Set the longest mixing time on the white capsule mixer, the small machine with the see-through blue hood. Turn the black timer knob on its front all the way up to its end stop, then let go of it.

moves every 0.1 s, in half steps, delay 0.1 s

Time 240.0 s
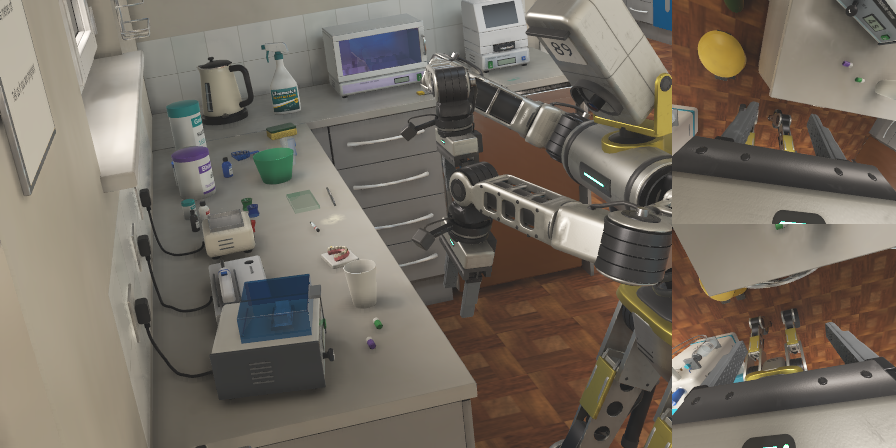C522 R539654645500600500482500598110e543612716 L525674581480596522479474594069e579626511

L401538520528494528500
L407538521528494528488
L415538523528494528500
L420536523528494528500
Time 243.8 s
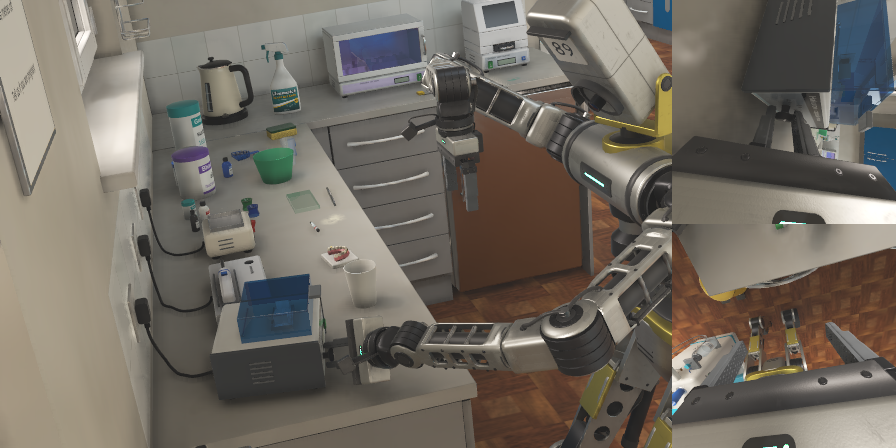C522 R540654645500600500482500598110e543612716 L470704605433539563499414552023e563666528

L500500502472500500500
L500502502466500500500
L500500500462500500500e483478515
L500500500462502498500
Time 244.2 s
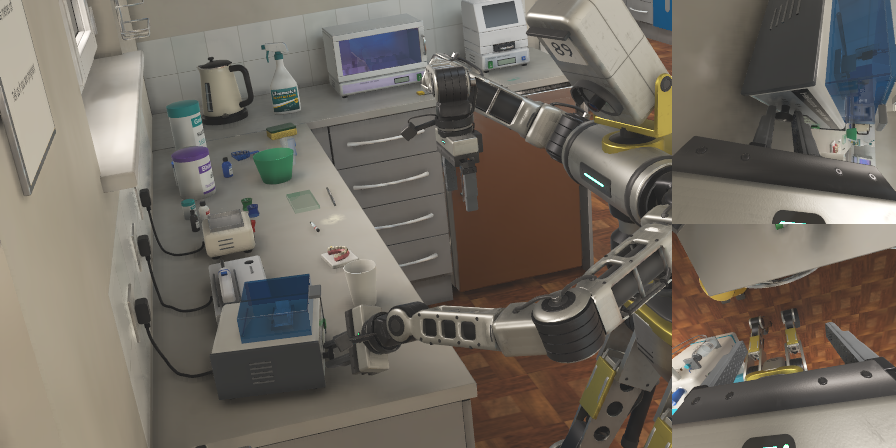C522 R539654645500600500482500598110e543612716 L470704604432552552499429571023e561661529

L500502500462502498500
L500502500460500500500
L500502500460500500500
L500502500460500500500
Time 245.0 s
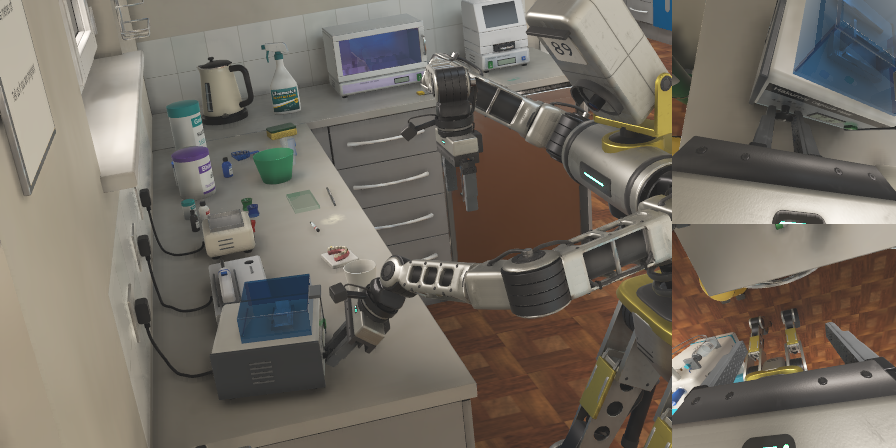C522 R539654645500600500482500598110e543612716 L470705604433573514499480598023e552649541

L500502500460500500500
L500502500460500500500
L500502500460500498500
L500500500460500498500
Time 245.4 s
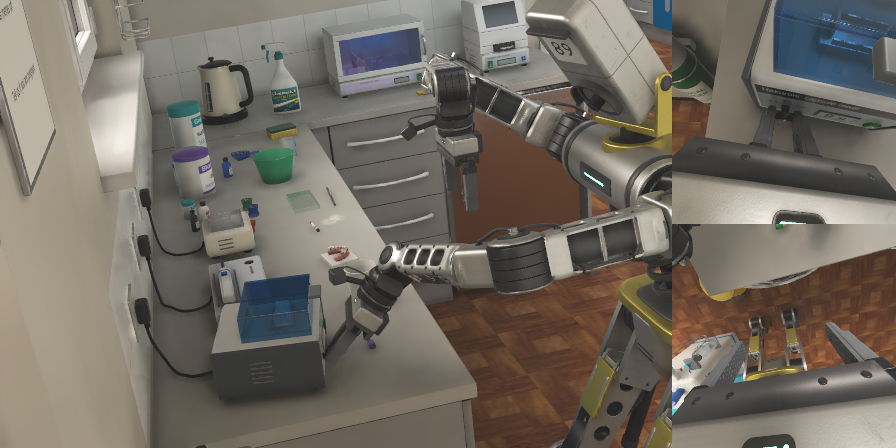C522 R539654645500600500482500598110e543612716 L470705603433574492499510600023e549645551

L500500500462500498500
L500500500462500498500
L500500500460502500500
L500500500460502500500
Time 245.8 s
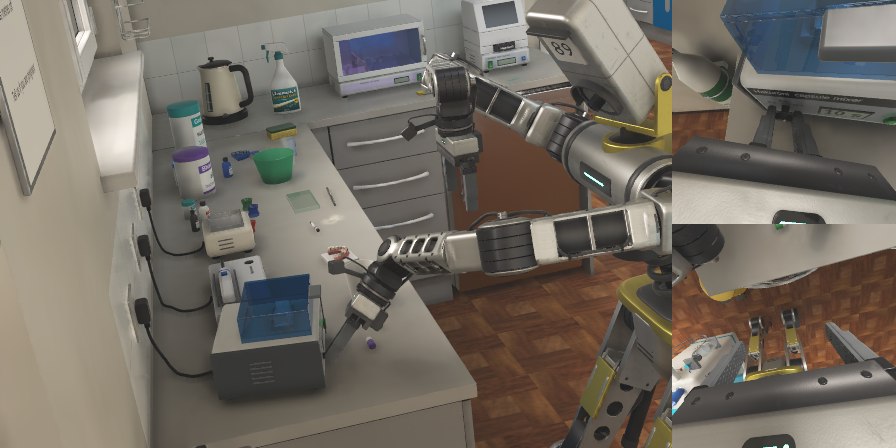C522 R539654645500600500482500598110e543612716 L470704603434569471499538593023e547643562

L500500500460500498500
L500500500460500498500
L500500500460500500500
L500500500460502500500
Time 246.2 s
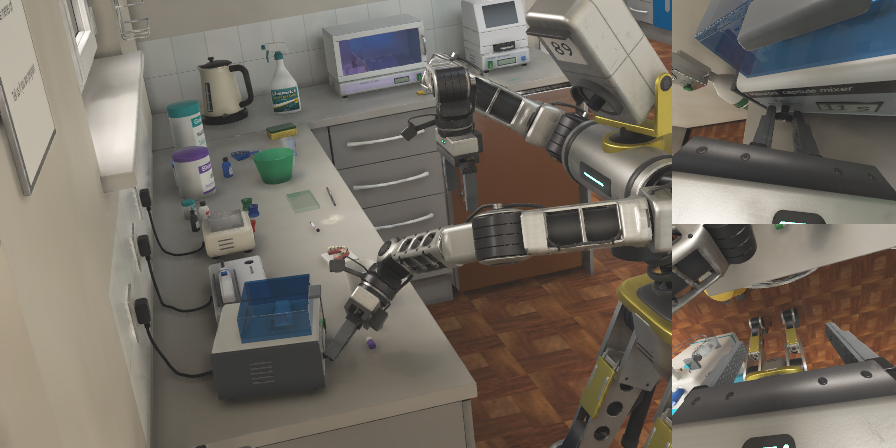C522 R539654645500600500482500598110e543612716 L470704602434557452499563577023e546644574

L500500500462502498500e507530545
L500500500464500498500
L500500500470500498500
L500500500478500499500e509526523
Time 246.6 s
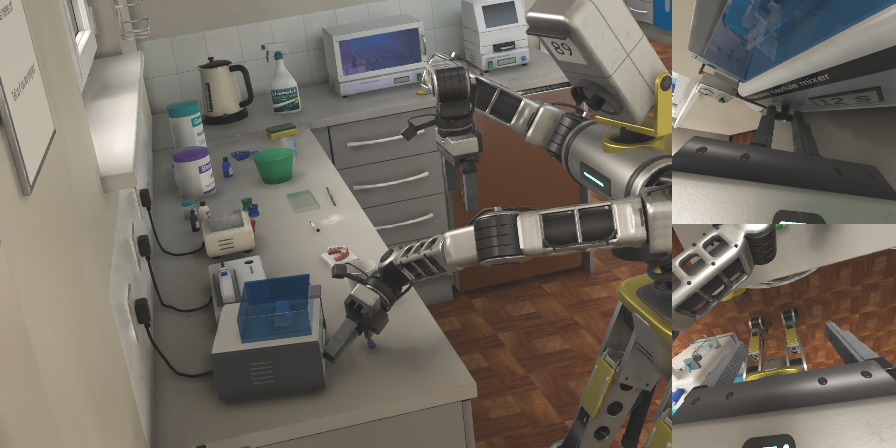C522 R539654645500600500482500598110e543612716 L470704602434542438499582557023e548650585

L500500500486500499500
hold
hold
L500502500498502500518
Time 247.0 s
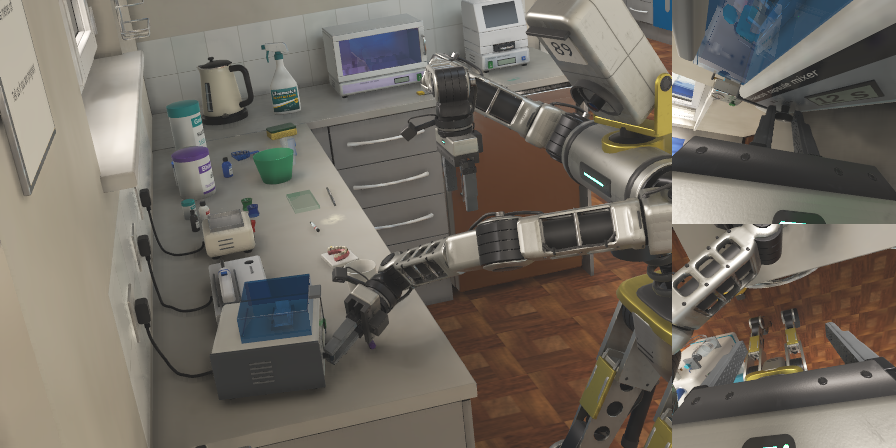C522 R539654645500600500482500598110e543612716 L470704602434538435499586551023e549653588

hold
L500500500498500500500
hold
hold
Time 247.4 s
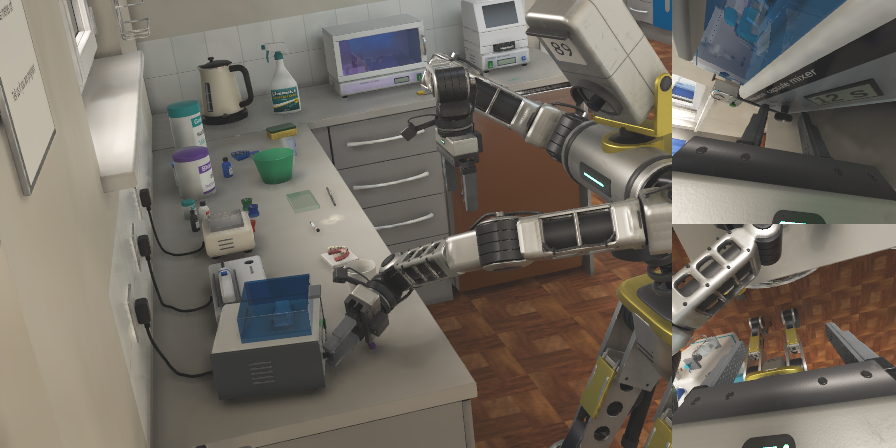C522 R539654645500600500482500598110e543612716 L470704602434537435499587550041e549654588

L506500498
L512500499500500500509
L530494502508500500500
L552488503516500501510
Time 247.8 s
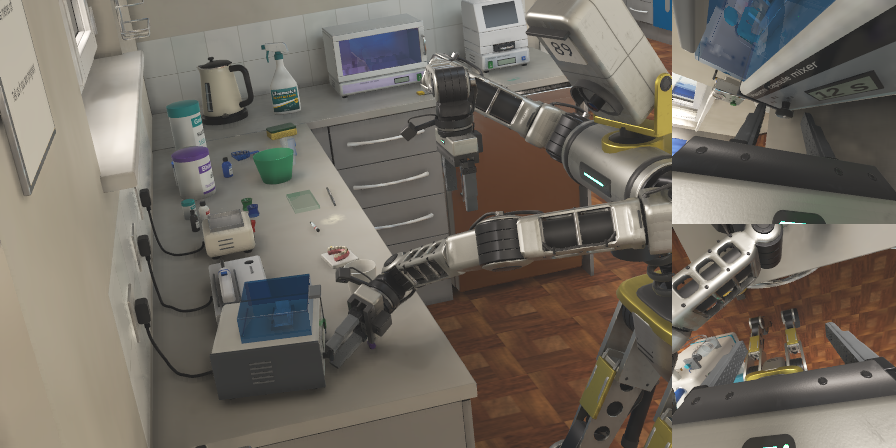C522 R539654645500600500482500598110e543612716 L472704602434537435499586551050e549653587

L566474504526500500500
L570460504534498500500e491452421
L562452504532498502500
L548452505526500502500
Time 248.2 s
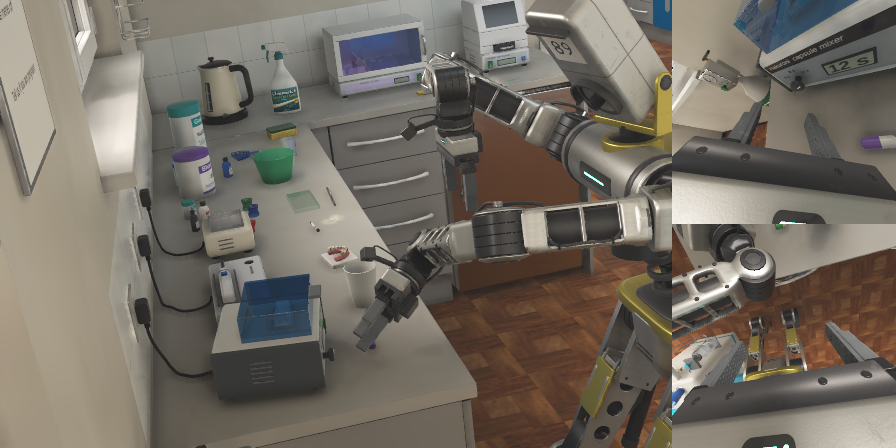C522 R539654645500600500482500598110e543611716 L486697603434550444499574567060e546643574

L530466504518500499500
hold
hold
hold
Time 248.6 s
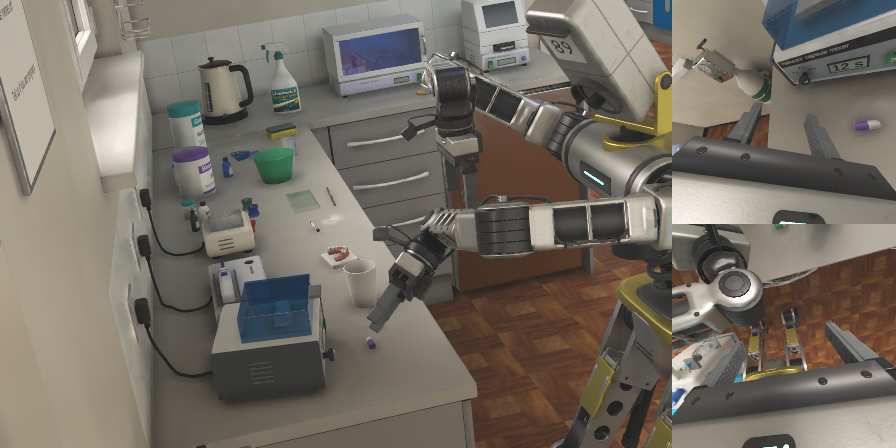C522 R539654645500600500482500598110e543611716 L491692604433555450499567575060e546638565

hold
hold
hold
hold
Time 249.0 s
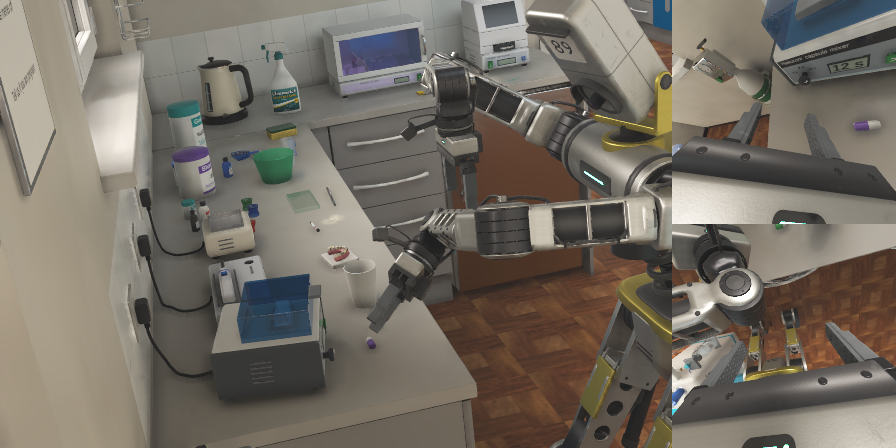C522 R539654645500600500482500598110e543611716 L491692604434555450499567574060e546638566

hold
hold
hold
hold
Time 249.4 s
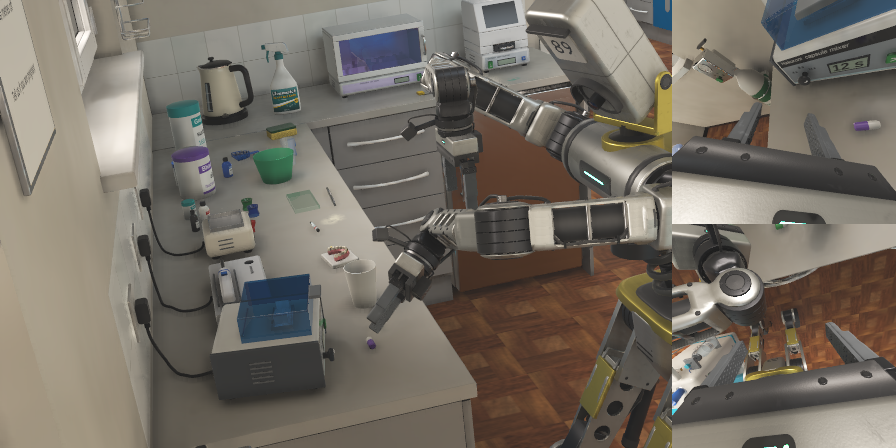C522 R539654645500600500482500598110e543611716 L491692604434555450499567574060e546638566

done
